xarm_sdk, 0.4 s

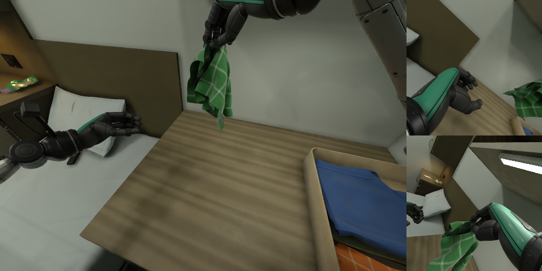R 544 -26 1203, 36 36 -86, 72 49 50, 0, tips 19 52 120, 24 62 127, 4 47 122, -12 49 122, -27 50 109. L 525 196 1006, 19 -96 -21, -98 -20 1, 34, tips 14 -22 124, 21 -71 125, 4 -71 125, -13 -72 122, -27 -74 109. Base. Head 0 32. Camera 157 -1 1283, 76 0 -65, 0 -100 0
right.set_servo_cartesian([543.9, -26.1, 1203.3, 150.1, -4.7, 126.9])
right.set_gripper_position(0)
right.move_thumb(19.1, 51.9, 119.6)
right.move_index(24.3, 61.9, 127.3)
right.move_middle(4.1, 46.8, 121.5)
right.move_ring(-12.3, 48.9, 121.6)
right.move_little(-27.3, 50.3, 109.3)
left.set_servo_cartesian([525.3, 195.9, 1006.1, 177.6, -77.6, -76.1])
left.set_gripper_position(301)
left.move_thumb(14.5, -22.4, 124.3)
left.move_index(21.5, -71.4, 125.2)
left.move_middle(3.6, -71.5, 125.3)
left.move_ring(-12.9, -71.8, 122.0)
left.move_little(-27.3, -73.8, 109.1)
base.move(0.0, 0.0, 0.0)
head.move(0.0, 32.1)

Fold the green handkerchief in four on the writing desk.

right.set_servo_cartesian([541.0, -25.2, 1204.9, 150.0, -4.6, 126.9])
right.move_thumb(20.1, 74.3, 105.8)
right.move_index(19.5, 34.5, 116.0)
right.move_middle(4.3, 45.0, 120.4)
right.move_ring(-12.3, 48.8, 121.6)
left.set_servo_cartesian([523.0, 196.6, 1007.2, 178.2, -77.7, -76.8])
left.set_gripper_position(304)
left.move_thumb(14.7, -22.9, 124.4)
left.move_index(21.4, -71.5, 125.1)
left.move_middle(3.7, -71.5, 125.2)
left.move_ring(-12.9, -71.9, 121.9)
left.move_little(-27.4, -73.9, 109.1)
base.move(-44.7, 32.2, -8.9)
